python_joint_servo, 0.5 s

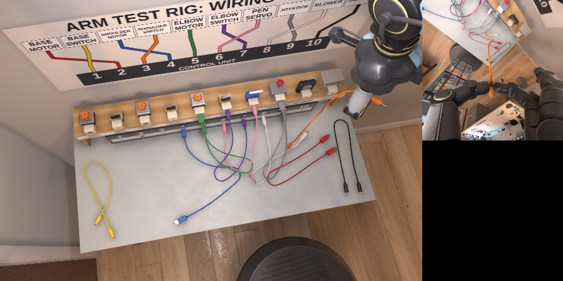R joints 44 15 51 117 155 -63 -103, 554 -47 524, -10 -19 -98, 56 -82 10, 5, tips 0 -17 157, 30 94 177, 0 11 161, -30 94 177. Torso joints 766. Base. Camera 362 338 1157, 28 -8 -96, -27 -96 0
arm.servo_j([0.772, 0.263, 0.895, 2.045, 2.711, -1.104, -1.805])
arm.gripper.move(0.005)
arm.move_thumb(0.000, -0.017, 0.157)
arm.move_index(0.030, 0.094, 0.177)
arm.move_middle(0.000, 0.011, 0.161)
arm.move_ring(-0.030, 0.094, 0.177)
torso.move(0.766)
base.move(0.000, 0.000, 0.000)

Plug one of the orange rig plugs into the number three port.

arm.gripper.move(0.000)
arm.move_thumb(0.000, -0.012, 0.154)
arm.move_middle(0.000, 0.001, 0.155)
arm.move_ring(-0.030, 0.093, 0.177)
